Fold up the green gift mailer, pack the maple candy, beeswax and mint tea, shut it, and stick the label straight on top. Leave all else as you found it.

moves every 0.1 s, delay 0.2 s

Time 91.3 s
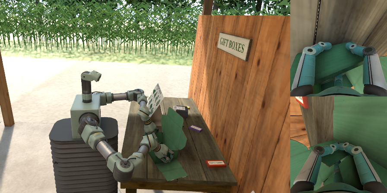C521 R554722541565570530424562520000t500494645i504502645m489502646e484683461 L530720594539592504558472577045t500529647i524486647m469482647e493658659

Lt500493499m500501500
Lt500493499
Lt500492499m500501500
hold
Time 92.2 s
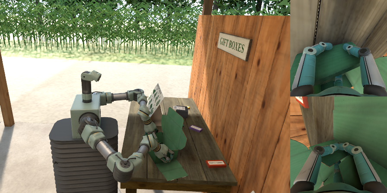C521 R554722541565570530424562520000t500494645i504502645m489502646e484683461 L530720594539592504558472577041t500521649i524487646m468481647e493658660

Lt500479489i480511491m523514491
Lt500473483i473515484m531518484
Lt500475485i480511488m523514488
Lt500478488i485506492m514508493
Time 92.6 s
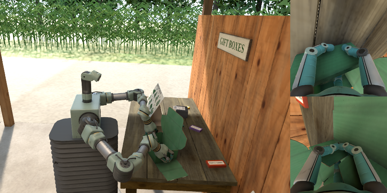C521 R554722541565570530424562519000t500494645i504503645m489502646e484683461 L530720595539592505557472577018t500514646i513494641m480488643e493658660

Li489501496m510507495
hold
Lm511508494
Lt500480488m511509493
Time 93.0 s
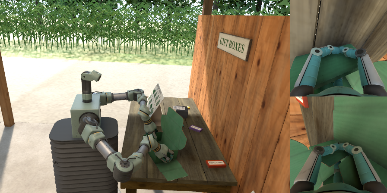C521 R554722541565570531424562519000t500494645i504503645m489502646e484683461 L530720596538592505557472577005t500509645i507499639m487492641e493658660

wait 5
Li489501494m510510493
hold
hold
L499502493501501497500t500483489i491499496m508509494
L499505492503501493500t500486492i495497499m503507497
L498507492505500490500t500488494i499495501m500505499
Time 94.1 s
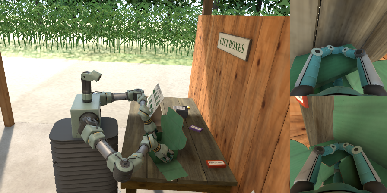C521 R554722541565570531424562519000t500494645i504503645m489502646e484683461 L530720596539592505557472577005t500509645i507499639m487492641e493658660

L498509492506500489500t500490495i501493503m498504500e504496482
L498511493506500489500t500491495i502492503m497502501e504492479
L498512493506500489500t500492496i501497501m500497501e503486478
L499512493506500489500t500494497i501499500e503484474
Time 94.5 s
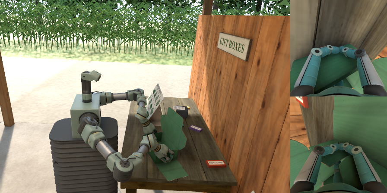C521 R554721541565570530424562519000t500494645i504503645m489502646e484682461 L529722595548587512552461576008t500509645i509496641m483495642e494656656

L498514494506500489500i501499500m501496500e502484470
L498515494506501490500i501498501m499498501e503492474
Lt500494497e503498479
hold
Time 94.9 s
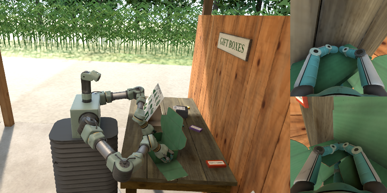C521 R554721541565570531424562519000t500494645i504503645m489502646e484683461 L529722595553583516548455576012t500511646i511496642m484490643e495650651

Li500497501m499499500
hold
hold
L501515499e501502490
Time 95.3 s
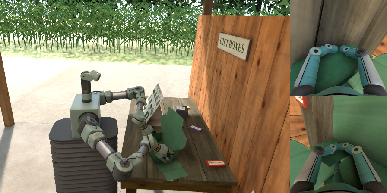C521 R554722541565570530424562519000t500494645i504503645m489502646e484683461 L529722594554583518546453575014t500513646i512496642m482490643e495649649

L500517500e501502490
L500519501e501501490
L500521501e502503490
L500521502
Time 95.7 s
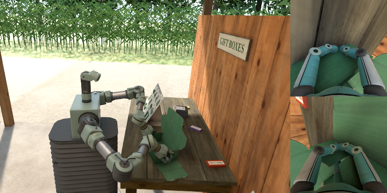C521 R554722541565570530424562520000t500494645i504503645m489502646e484683461 L529723594554582518546453575015t500513646i512496642m482489643e495648648

Lt500491496
hold
L500520502
Lm499500500
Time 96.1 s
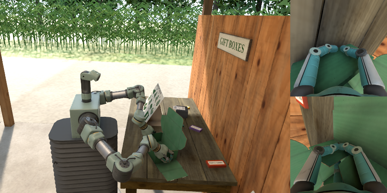C521 R554722541565570530424562520000t500494645i504503645m489502646e484683461 L529723594553583518547454576015t500513647i512496642m482489643e495647648

hold
L500518502t500486493i494500497m506503497
L500515503t500480489i487505492m514508493
L500511503i486505492
L500508503i488504493
L500504503
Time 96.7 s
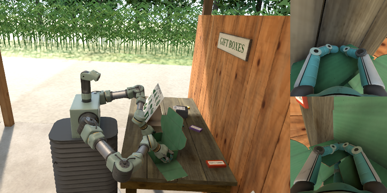C521 R554722541565570530424562520000t500494645i504503645m489502646e484683461 L529723594552583518547454576008t500512646i509499640m487492641e495646648

L500501503
L500500503i491501495
hold
L500503502
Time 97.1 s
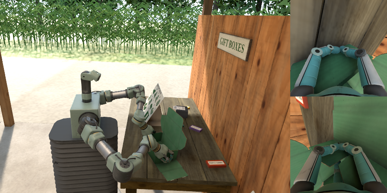C521 R554722541565570530424562520000t500494645i504503645m489502646e484682461 L529722595553582520546452575006t500510645i507499639m487490642e495645647

L500507501
L500510501
L500514502
L500517502
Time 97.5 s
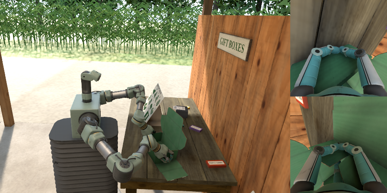C521 R554722541565570530424562520000t500494645i504503645m489502646e484682461 L529722595554582521545451575006t500509645i507499639m488490642e495645646

L500520502
L500521502
hold
hold
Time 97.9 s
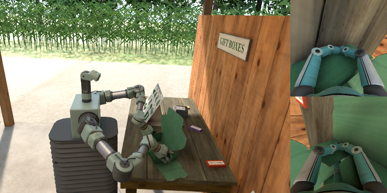C521 R554722541565570530424562520000t500494645i504503645m489502646e484683461 L529723595553582520545453575006t500510646i507501639m487491641e495646647

hold
L500522503t500485492i495498499m504504498
L500523503t500487493i498496500m502502499
L500524503t500488494i499495501m500501500
L501525503t500489495i500494502m499500500
Lt500490495i501494502m498500500
